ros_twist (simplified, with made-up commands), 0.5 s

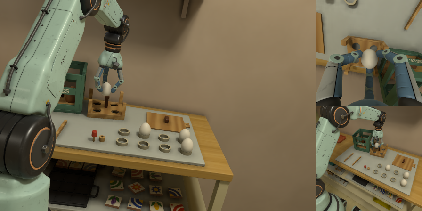R 533 -123 136, -1 4 -100, 24 97 3, 37, tips 0 -27 146, 23 13 146, -22 13 146. Base. Camera -518 -192 488, 93 -13 -35, -7 -98 18

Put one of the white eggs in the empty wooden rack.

twist: {linear: {x: 0.148, y: 0.063, z: -0.048}, angular: {x: 0.01, y: -0.01, z: 0.12}}
gripper: {position: 0.022}
thumb: {thumb_x: 0.000, thumb_y: 0.000, thumb_z: 0.000}
index: {index_x: 0.000, index_y: 0.000, index_z: 0.000}
middle: {middle_x: 0.000, middle_y: 0.000, middle_z: 0.000}
cmd_vel: {linear: {x: 0.000, y: 0.000}, angular: {z: 0.000}}
